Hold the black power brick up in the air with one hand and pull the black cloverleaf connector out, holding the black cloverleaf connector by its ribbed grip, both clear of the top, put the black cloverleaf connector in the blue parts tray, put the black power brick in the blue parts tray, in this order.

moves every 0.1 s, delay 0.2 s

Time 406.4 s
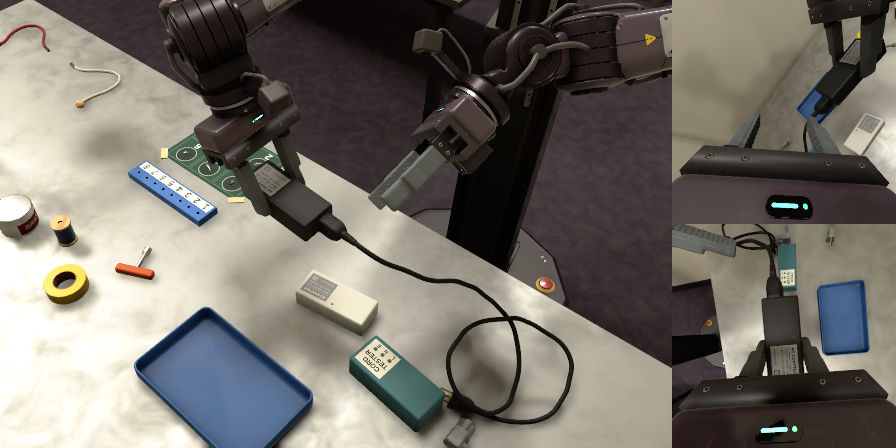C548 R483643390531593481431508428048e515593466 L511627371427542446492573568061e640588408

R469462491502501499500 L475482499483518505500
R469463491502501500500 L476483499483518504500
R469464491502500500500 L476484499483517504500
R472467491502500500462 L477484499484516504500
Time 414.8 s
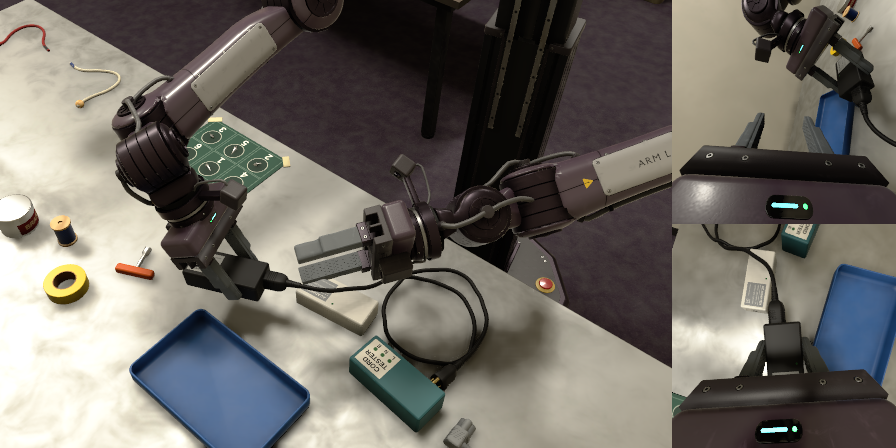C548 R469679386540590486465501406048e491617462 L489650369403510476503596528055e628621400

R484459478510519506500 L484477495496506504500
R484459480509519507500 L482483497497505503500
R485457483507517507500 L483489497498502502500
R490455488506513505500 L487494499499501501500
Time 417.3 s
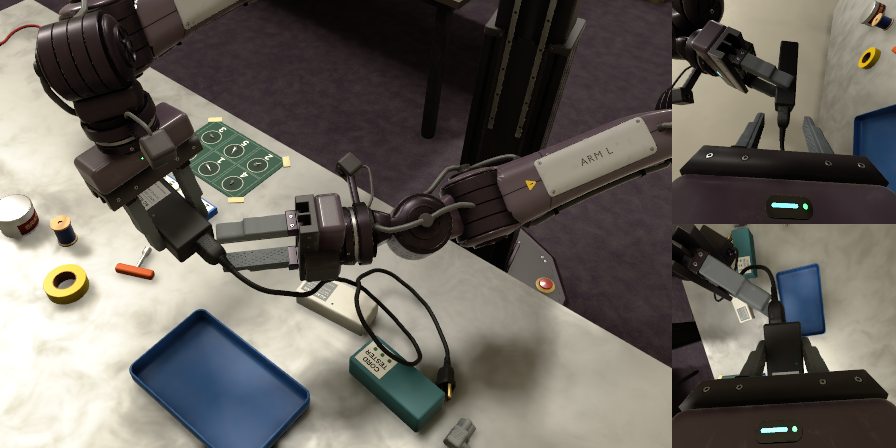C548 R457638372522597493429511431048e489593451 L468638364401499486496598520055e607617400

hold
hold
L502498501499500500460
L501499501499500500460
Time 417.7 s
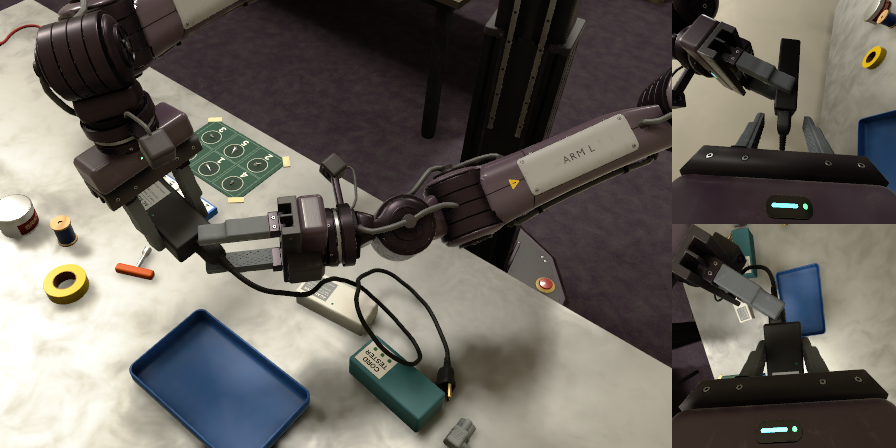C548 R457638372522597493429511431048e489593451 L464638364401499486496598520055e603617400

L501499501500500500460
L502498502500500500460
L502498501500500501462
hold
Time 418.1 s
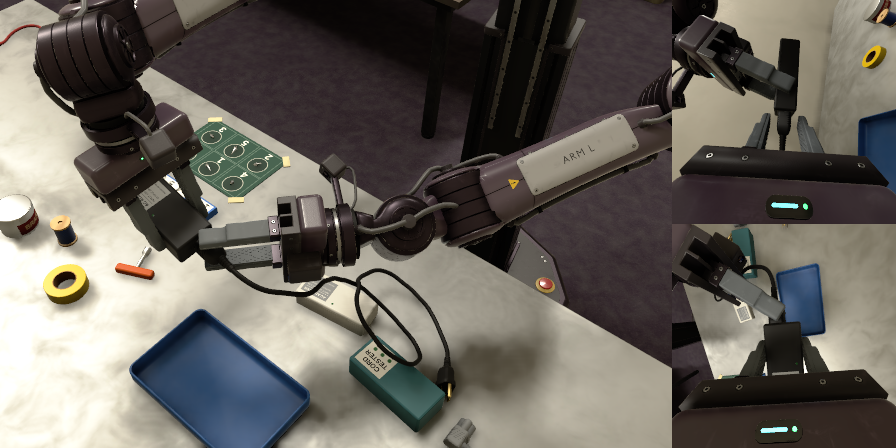C548 R457638372522597493429511431048e489593451 L464638364401499486496598520024e603617400

L501499501500500500500
hold
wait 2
L504499499
L506500496
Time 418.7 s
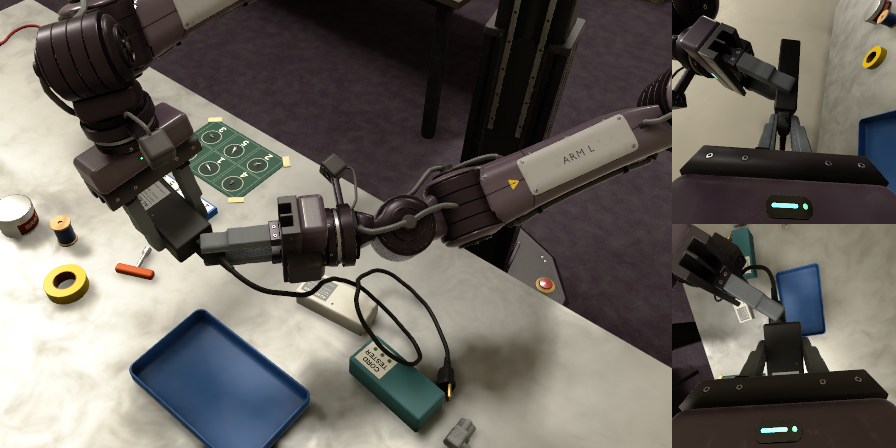C548 R457638371522597493429511431048e489593451 L464638364401499486496598520017e603617401

L509500493
L512501490
L514502488
L516503485
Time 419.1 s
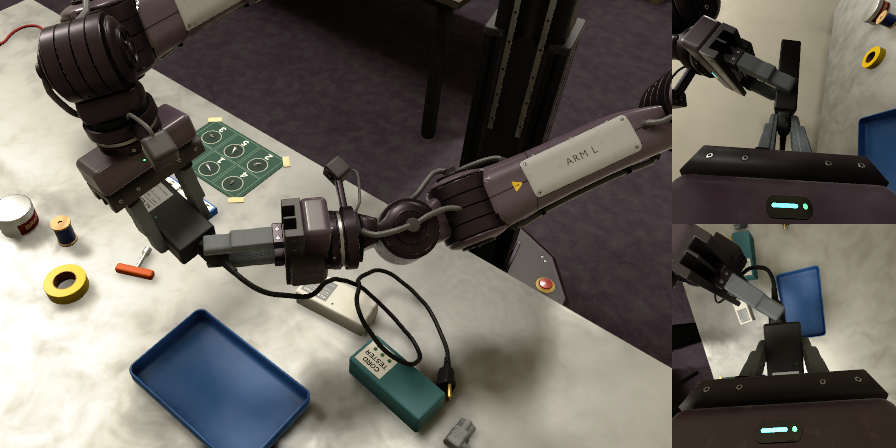C548 R459638371523597492429511431048e489593451 L466638363401498487496598520017e604617400

L518503483
L519504482
L510500494
L507500496
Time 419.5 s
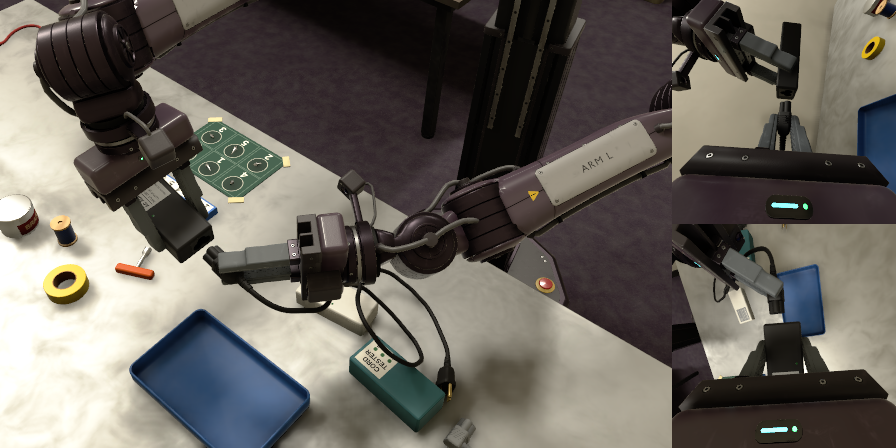C548 R457638371522597493428511431048e489593451 L470639358401499486496598520017e606616399

hold
hold
hold
hold
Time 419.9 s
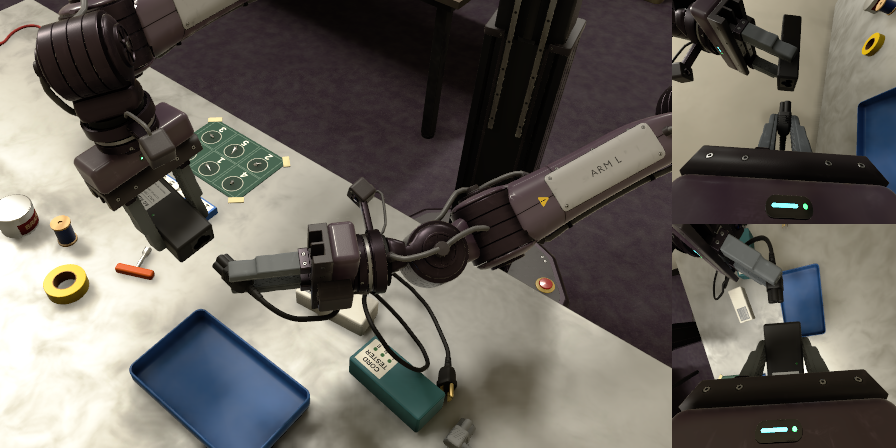C548 R458638371522597493429511431048e489593451 L472640356401499486496598520017e608616399

hold
hold
hold
hold
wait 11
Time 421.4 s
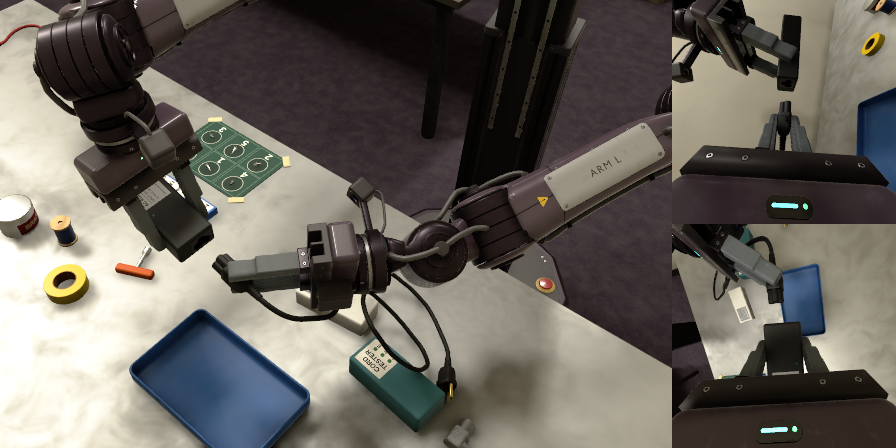C548 R458638371522597493429511431048e489593451 L472640356401499486496598520017e608616399

hold
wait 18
L503496496505497499500
L505493491511493498500
L506490487516490497500
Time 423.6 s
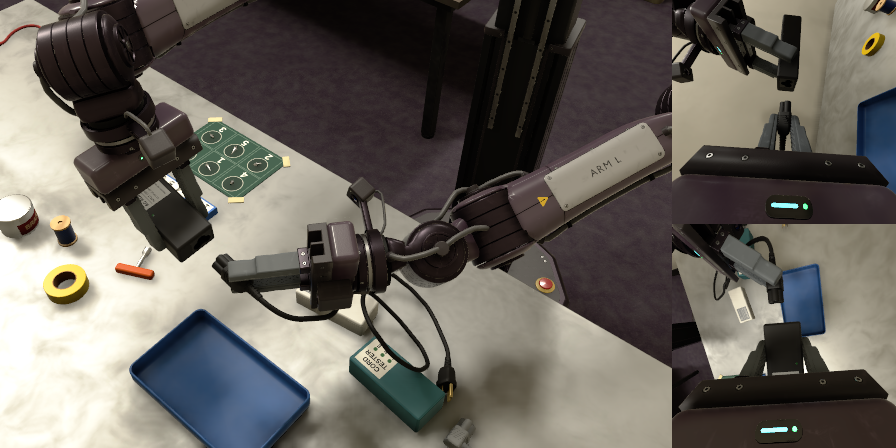C548 R457638371522597493429511431048e489593451 L472639355401500484496597523017e608616399

L506489484520488497500e502494496
L506489483521486496500
L506491484521486496500
L506493486521486496500
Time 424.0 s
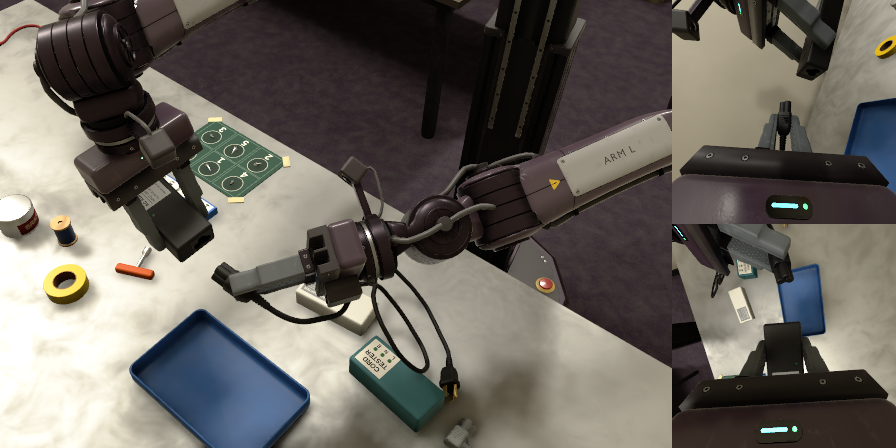C548 R458638371522597493429511431048e489593451 L474636348406512468495587549017e611615397

L505495488522487496500
L504497489522487496500
L504501491521486496500
L503505495521486496500
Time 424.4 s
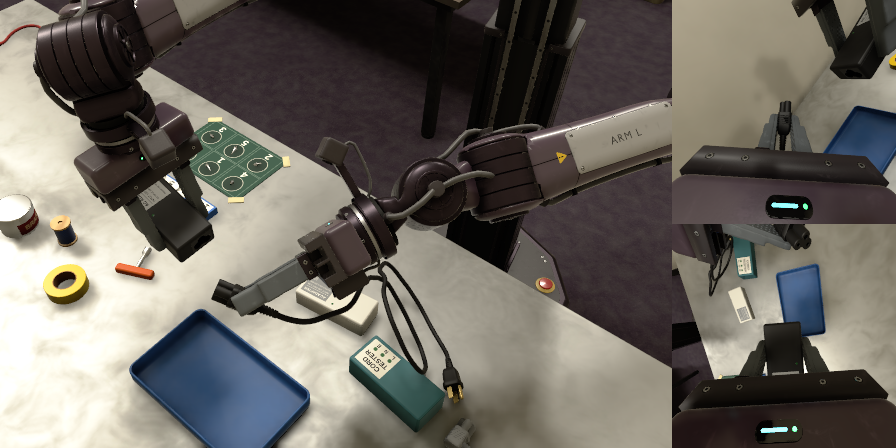C548 R458638371522597493429511431048e489593451 L476634341416531456487567573017e608614397

L501510498522486496500
L498518503522486496500
L496524509521487496500
L495527512521487496500
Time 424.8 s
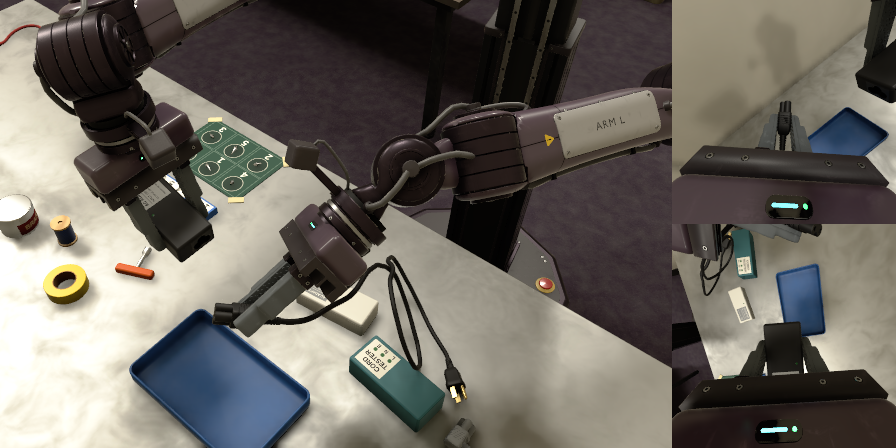C548 R458638371522597493429511431048e489593451 L476638340427550453475544586017e602613398

L495528512522486496500
L496524510522486496500
L498519508521487496500
L500512505517490496500
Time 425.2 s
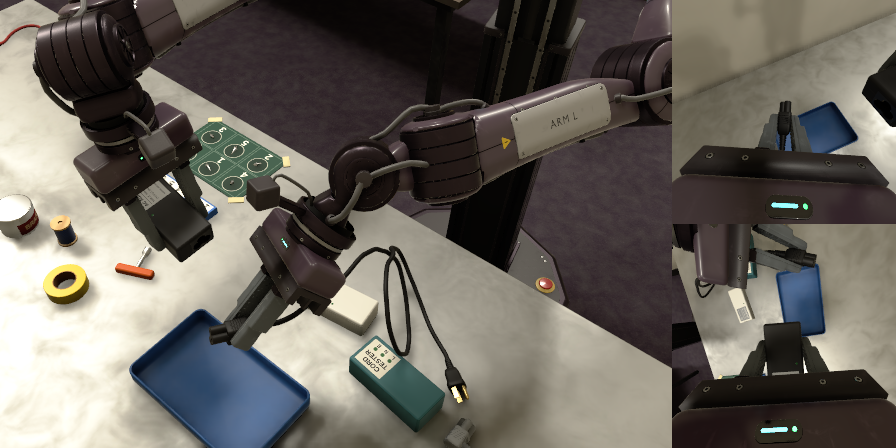C548 R457638372522597493429511431048e489593451 L473651344442571460456513589017e585610406

L502505503513492497500
L503500503
L504499503502499500500
hold
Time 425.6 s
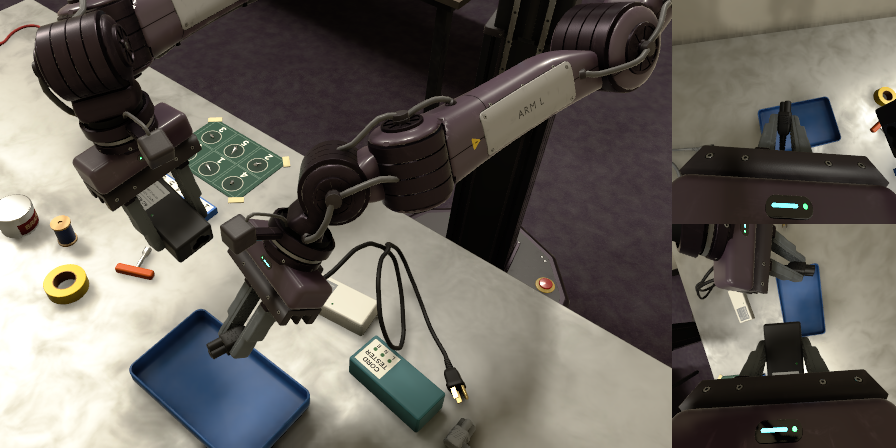C548 R457638372522597493429511431048e489593451 L472655345450581469446499584017e576602408

hold
hold
hold
L504497502
hold
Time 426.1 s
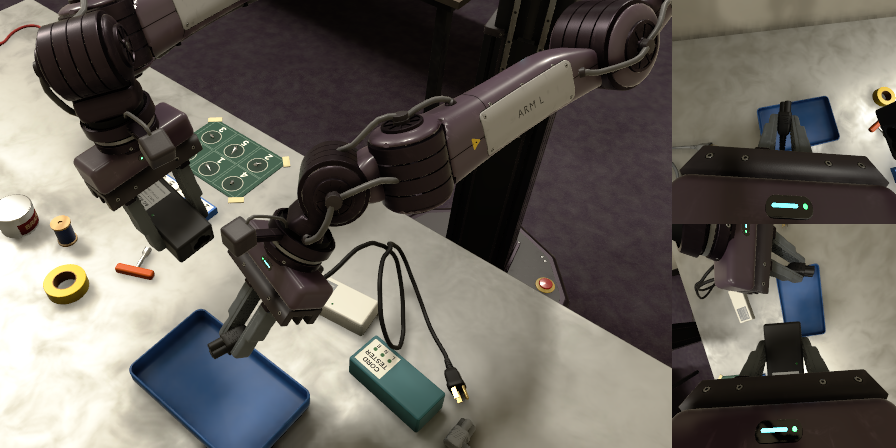C548 R457638372522597493429511431048e489593451 L472656345450581469446498584017e576602408

L505498502
hold
hold
hold
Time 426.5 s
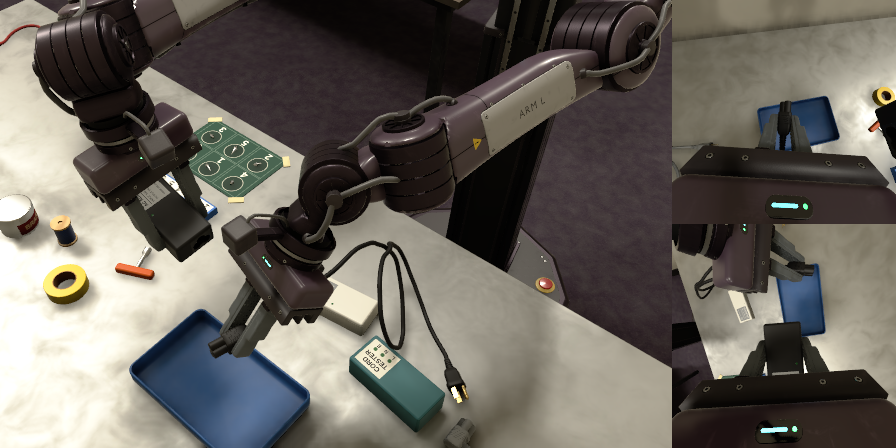C548 R457638372522597493429511431048e489593451 L473655345450581469446498584017e577602408

hold
R503499503 L503499503
R504504503e498503500 L503505502e496499500
R504512503e498512500 L503513502e495507500
R503519503e498517500 L503519502e496514501
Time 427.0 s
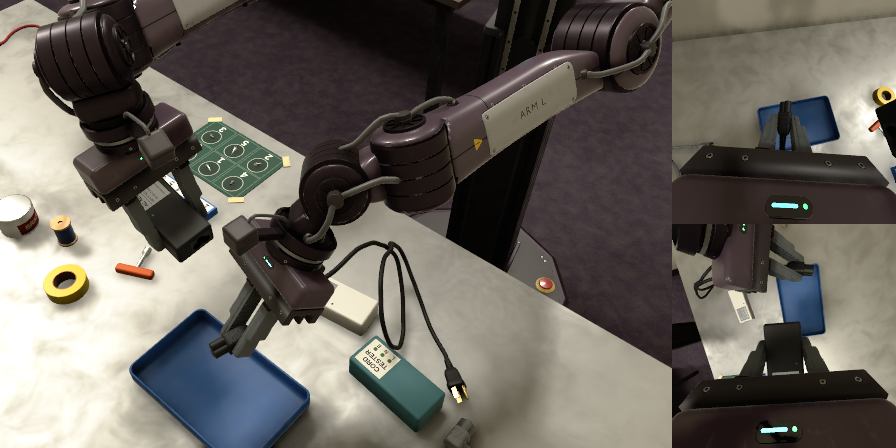C548 R457638371522597493429511431048e489594451 L473656346450581469446498584017e576603408

R502523503e497517501 L503524502e495515502
R503522503e497516501 L503523502e495514502
R503519503e497515500 L503518502e496514501
R503516503e497514500 L503516502e496515501
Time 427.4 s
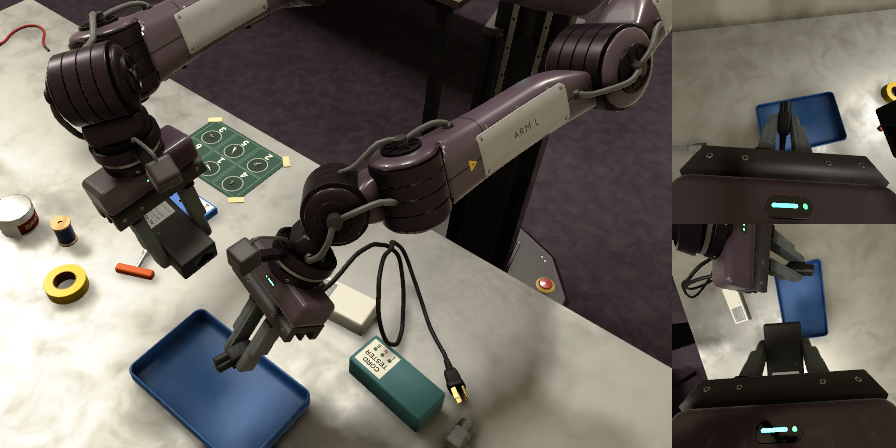C548 R457648372522597493429511431048e489604451 L473666345450581470446498584017e576612408

R503517503e497515500 L504518502e496515501
R503517503e497515500 L503518502e496514501
R504518503e497515500 L503518502e496514500
R503517503e497516500 L503518502e497515500
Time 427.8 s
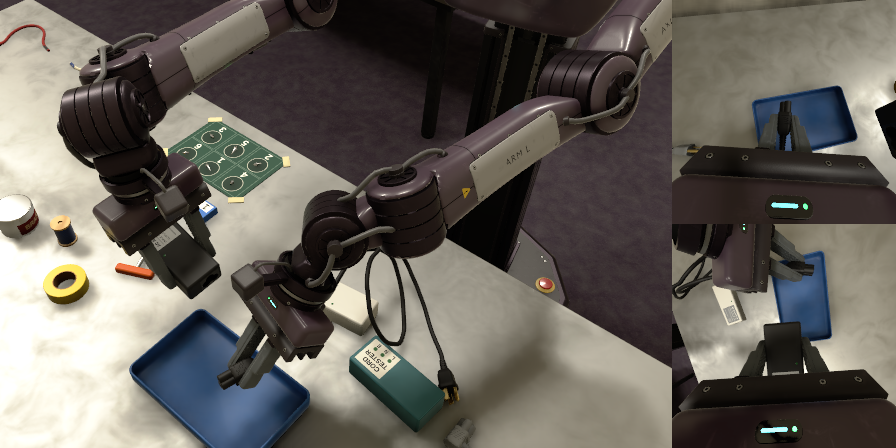C548 R457657372522597493429511431048e489613451 L473675346450581469446498584017e576621408

R503516503e498516500 L504517501e497517500
R503512502e498514499 L503513502e497516500
R503506502e498508500 L503507502e497508500
Re498500500 Le497499501
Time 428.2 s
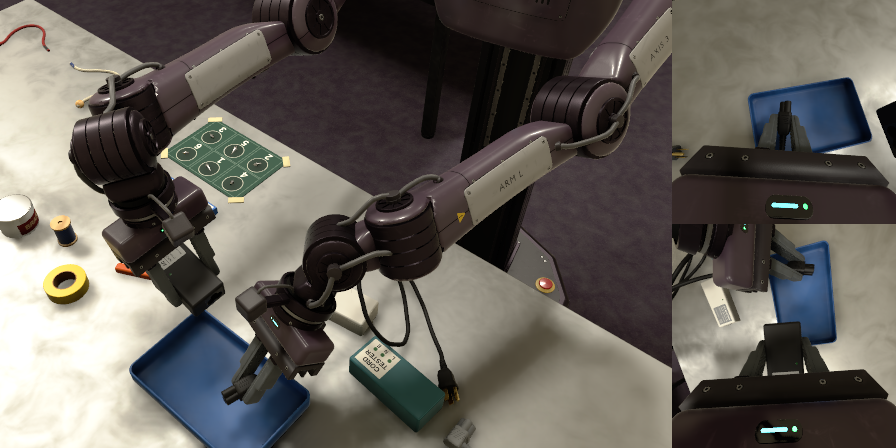C548 R457665372522597493429511431048e489620451 L473683345450581469446498584017e576628408

hold
hold
hold
hold
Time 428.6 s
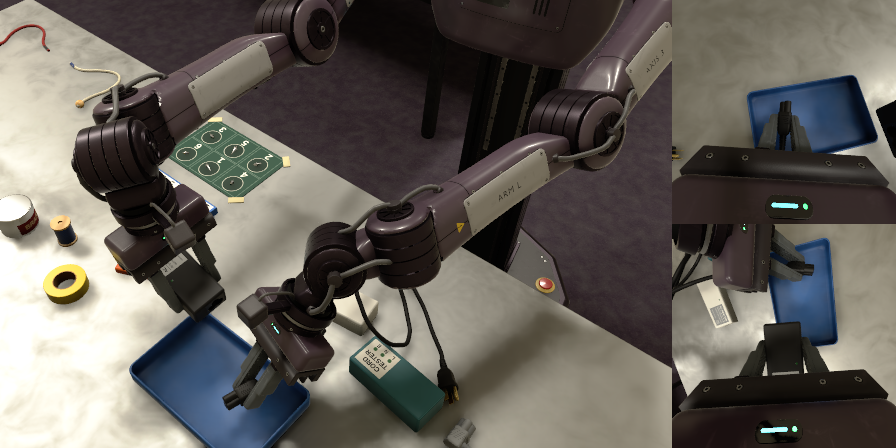C548 R457667372522597493429511431048e489623451 L473684345450581469446498584017e576631408

L503505502500500499500
R503498503 L503511503501500498500
L502514502
L503514502
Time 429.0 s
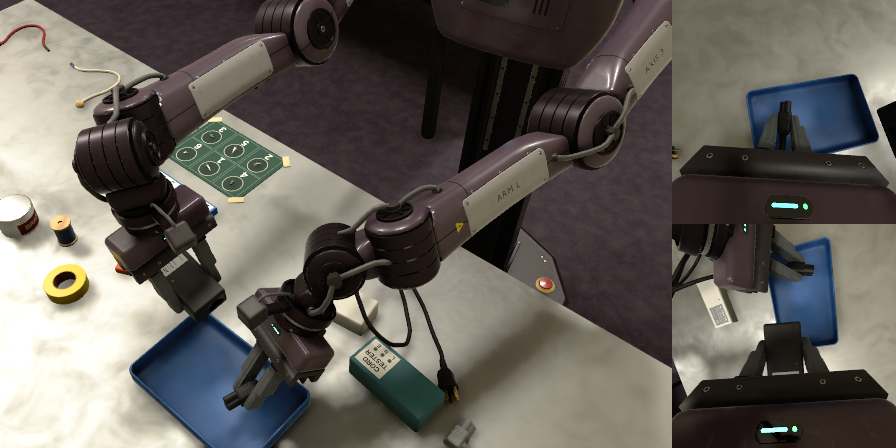C548 R457667372522597493429511431048e489623451 L473686345451582470446498584017e576631408

L504512503
L504508503e496500504
L504503503e497501503
Le498499502
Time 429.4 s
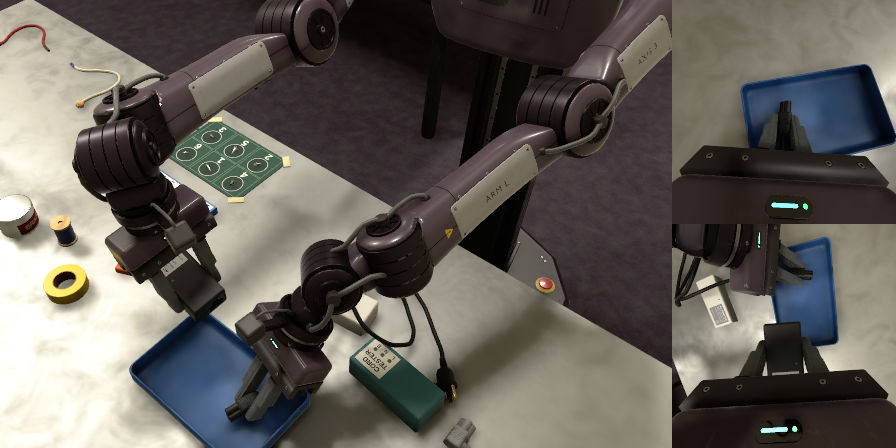C548 R458667372522597493429511431048e490623451 L472693345452582470446498584017e572628411

hold
hold
L504499502500499500523
hold
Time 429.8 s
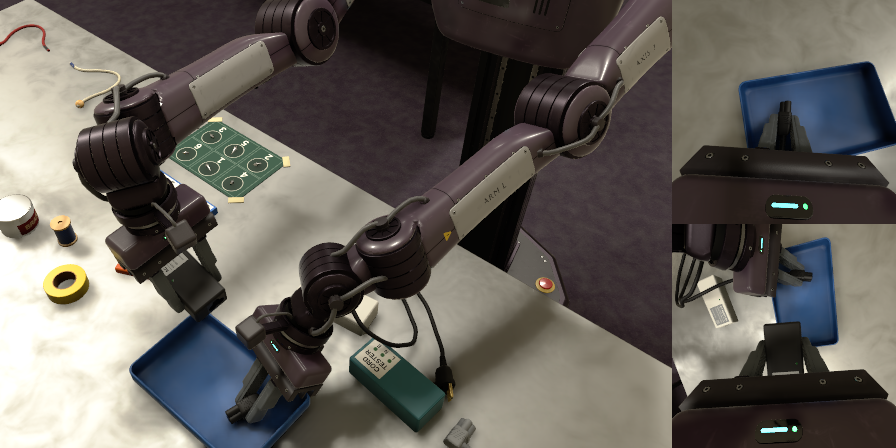C548 R458667372522597493429511431048e489623451 L473694345452582470446499584017e572629411

L504499503
hold
hold
hold
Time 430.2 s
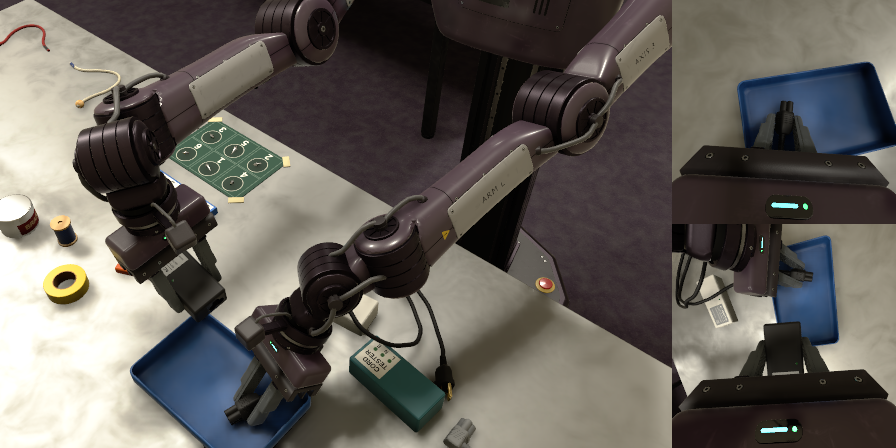C548 R458667372522597493429511431048e489623451 L472694345452583470445499583039e571628411

L505497503
L505489503500500501500
L505479503
L507468503
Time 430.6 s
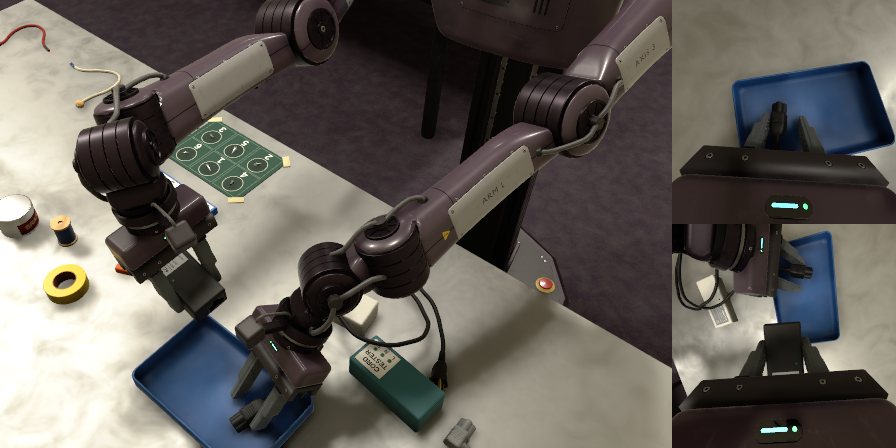C548 R457667372522597493429511431048e489623451 L473694345452583470445499583040e572629411

L510462501
L519463495
L529468489
L538473484e520502486
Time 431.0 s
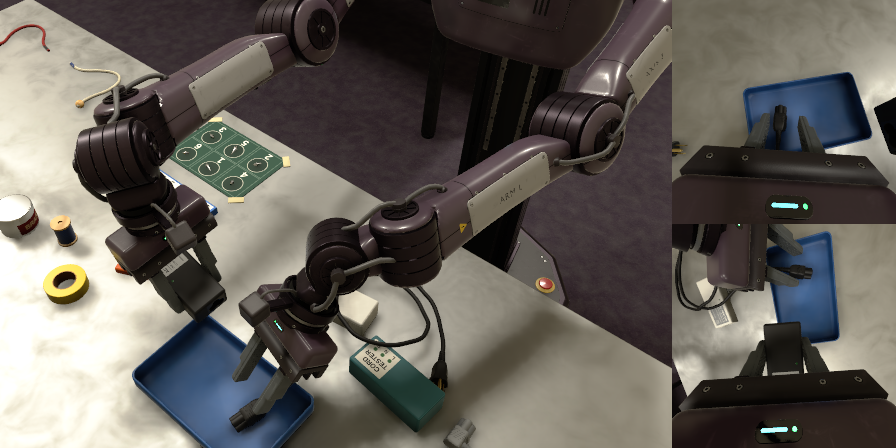C548 R458667372522597493429511431048e490623451 L476680345452582470445498583040e579634407

L542477482
L537482484
L527487489
L514492495
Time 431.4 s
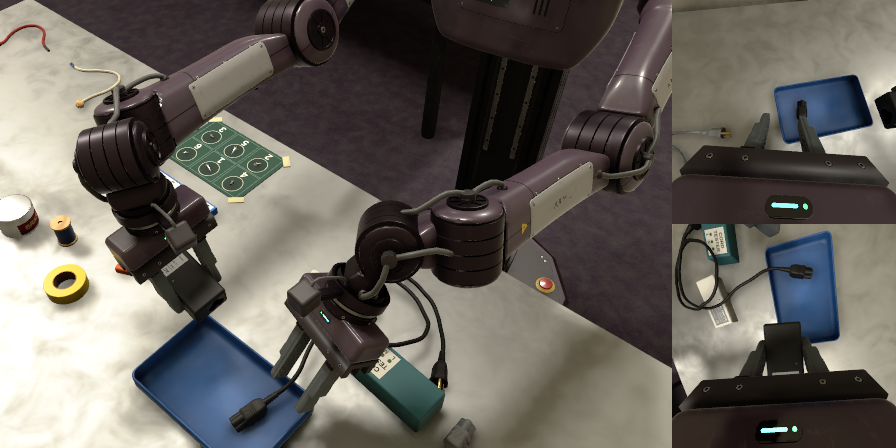C548 R458667372522597493429511431048e489623451 L492669337452582469445498583040e589637402

L505497499500500500500
hold
hold
L501499502
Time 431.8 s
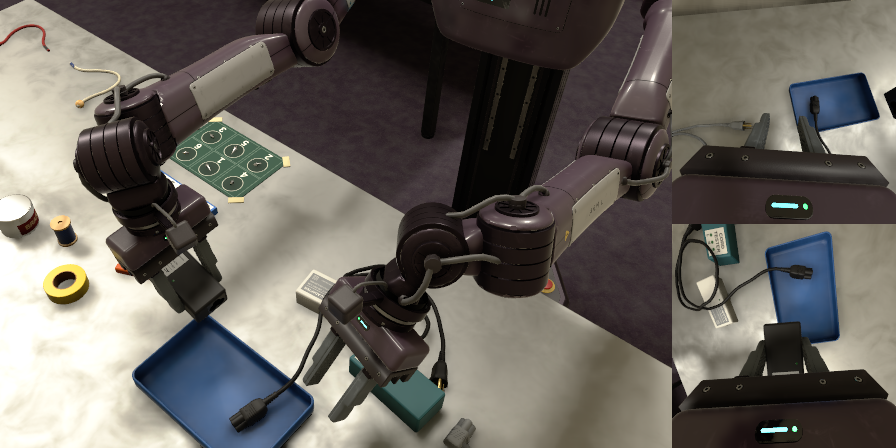C548 R458667372522597493429511431048e489623451 L496666335451582470445498583040e590637401

hold
L500499502
L499500502
hold
hold
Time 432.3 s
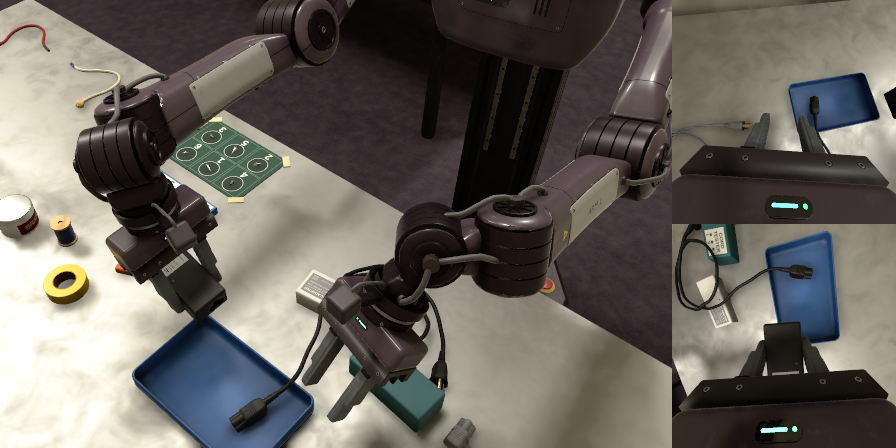C548 R458667372522597493429511431048e490623451 L496667335451582470445498583040e590637401

hold
R506502495497502500500
R511507486493504500500
R514513480491506499500
R514518477490507499500
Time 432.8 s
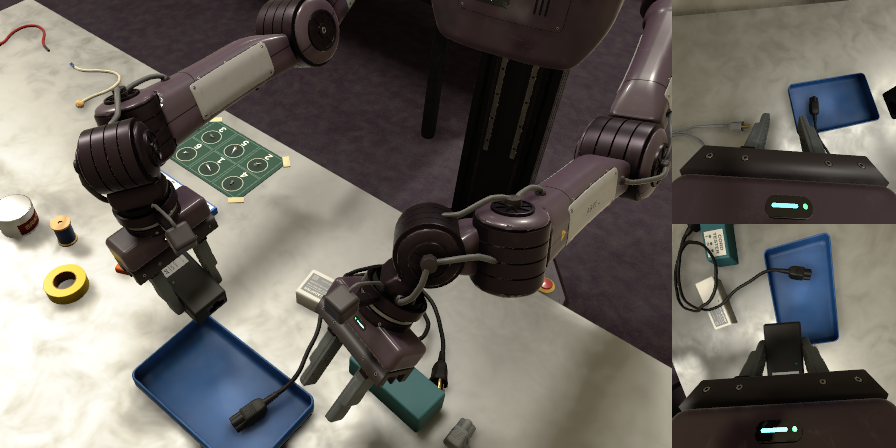C548 R458668370522597491428510432048e490624451 L496667335451582470445498583040e590637401

R513523480491506499500
R510525485493504499500
R506522492495502500500
R504517497497502500500
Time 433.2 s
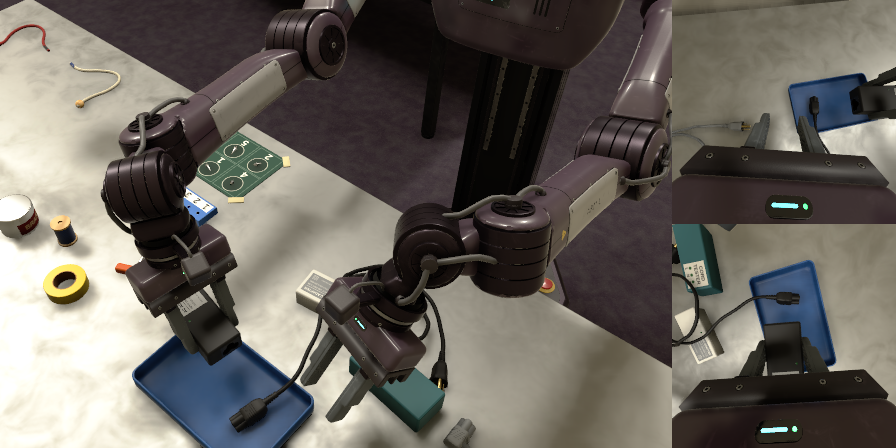C548 R464678359522594475421502438048e493630451 L496667335451582470445498583040e590637401

R503508500
hold
hold
R502502503
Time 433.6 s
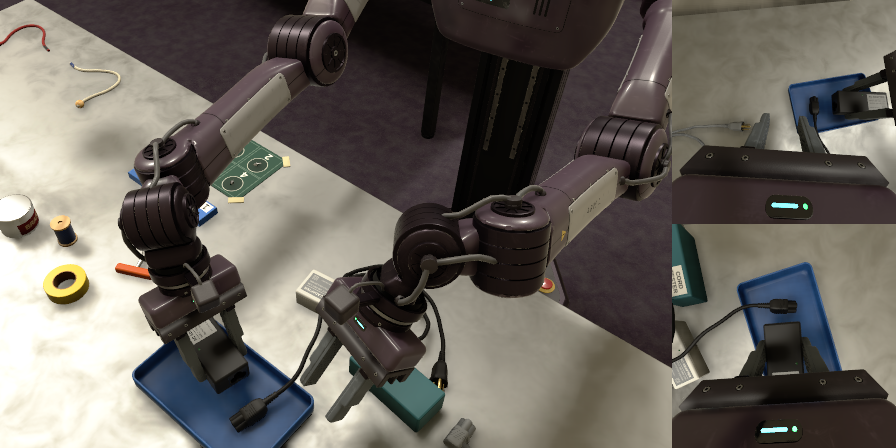C548 R464685357522593471420500440048e493631452 L496667335451582470445498583040e590637401

R502507503
R501508503
R501509504
R502509504499500500500
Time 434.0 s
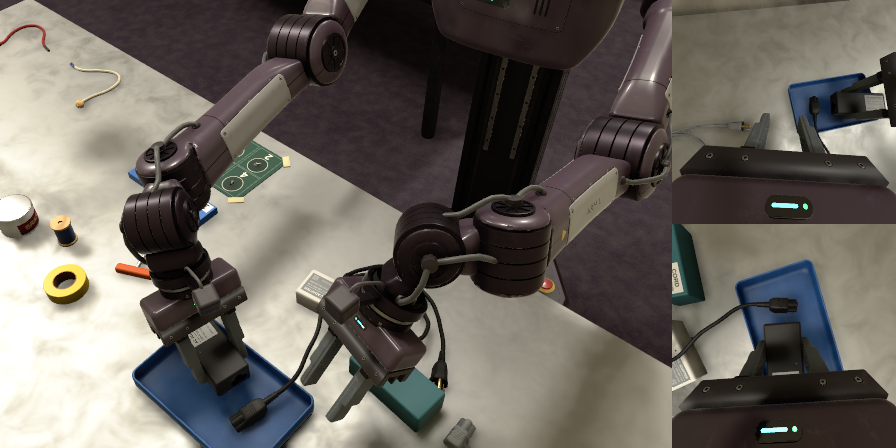C548 R464687357522593471420500440048e492631452 L496667335451582470445498583040e590637401

R502508503
R502506503
R502503503
R502501503
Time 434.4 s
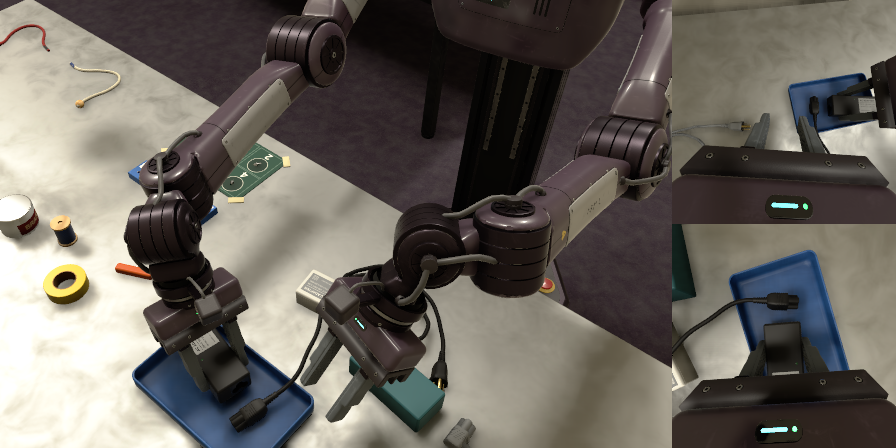C548 R464692357522593470420499440048e492632453 L496667335451582470445498583040e590637401

hold
hold
R502499503500500500512
hold
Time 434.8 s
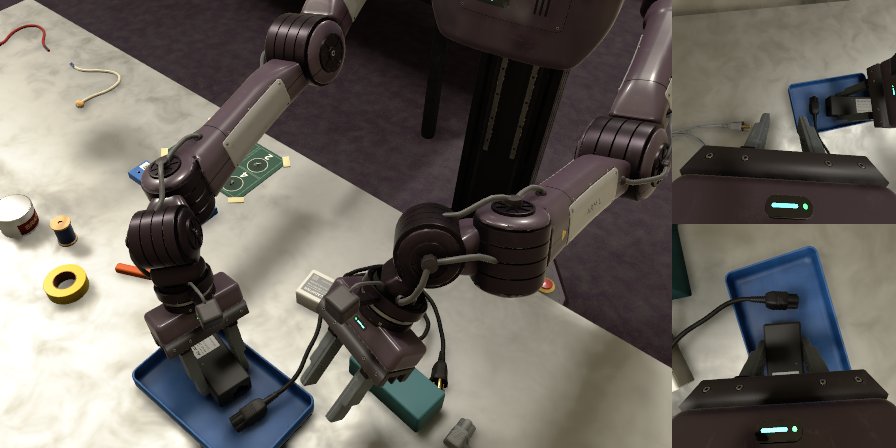C548 R464693357522593470420499440048e492631453 L496667335451582470445498583040e590637401

hold
hold
R502497504
R501489505
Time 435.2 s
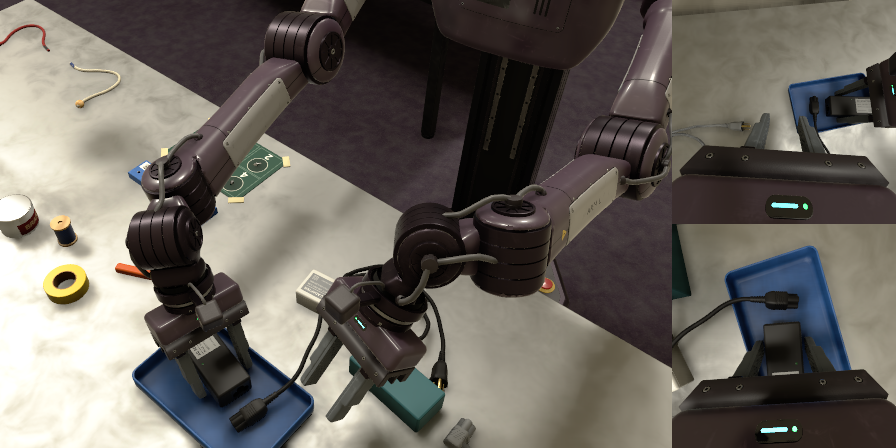C548 R464694356522593470420500440060e492631452 L496667335451582470445498583040e590637401

R501480505
R501470506
R499462508
R497457509
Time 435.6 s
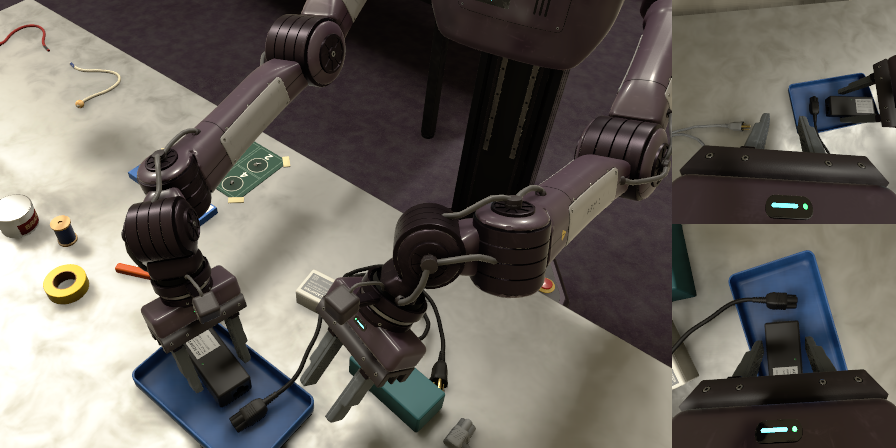C548 R464689357522593470420499440060e492632453 L496667335451582470445498583040e590637401

R497456509
R498463508
R499473507
R500484505
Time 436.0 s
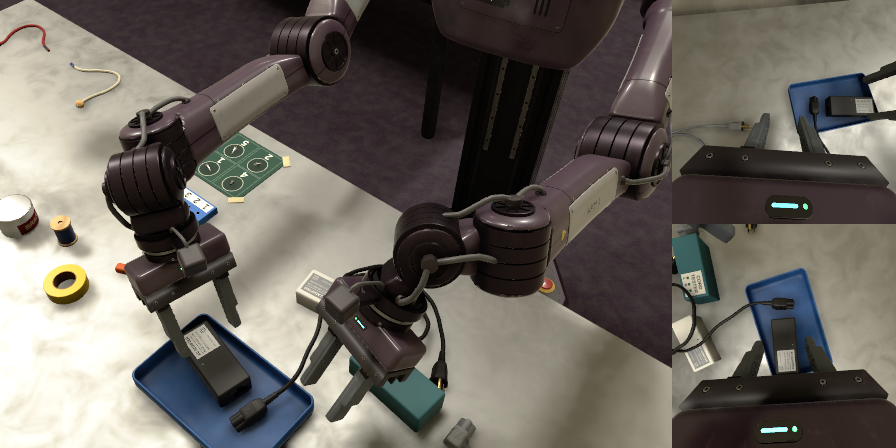C548 R462670360521593470420499440060e494630451 L496667335451582470445498583040e590637401

hold
hold
hold
hold
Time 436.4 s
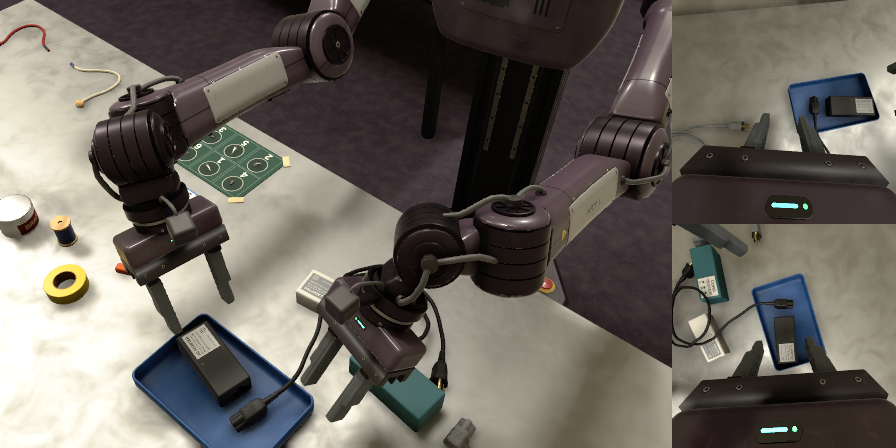C548 R461664362522593470420499440060e494629450 L496667335451582470445498583040e590637401

hold
R501499501
R501499500
hold
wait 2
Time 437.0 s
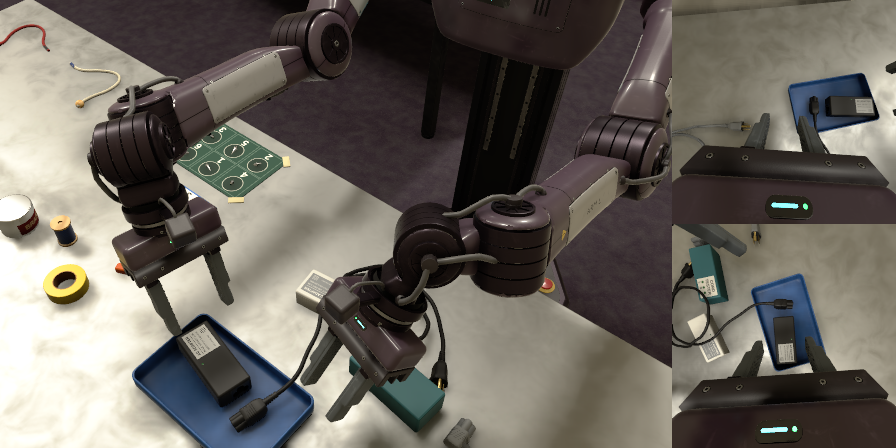C548 R461665361522593470420500440060e494629450 L496667335451582470445498583040e590637401

hold
hold
hold
hold
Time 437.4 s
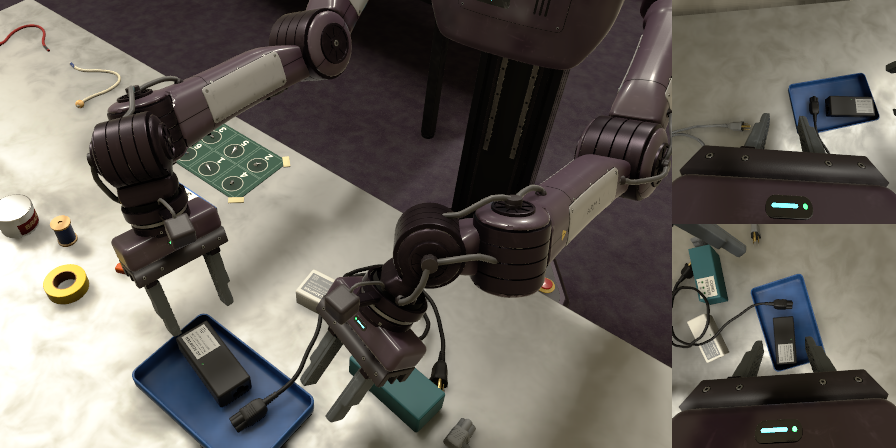C548 R461665361522593470420499440060e494629450 L496667335451582470445498583040e590637401

hold
hold
hold
hold
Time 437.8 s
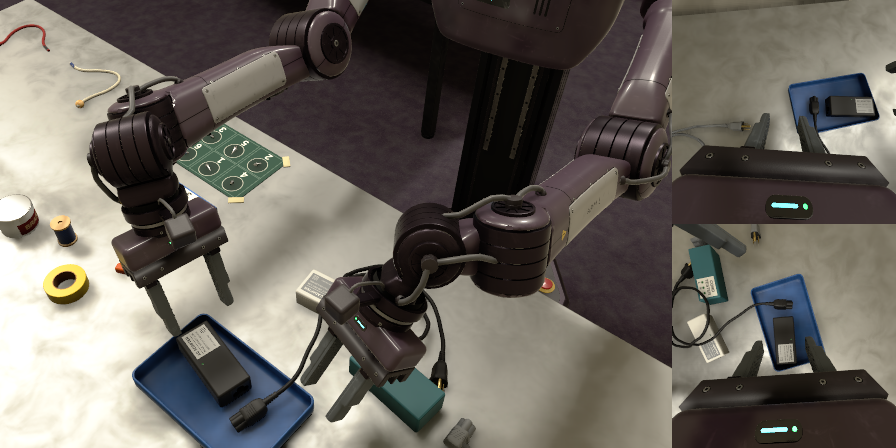C548 R461665361522593470420500440060e494629450 L496667335451582470445498583040e590637401

done
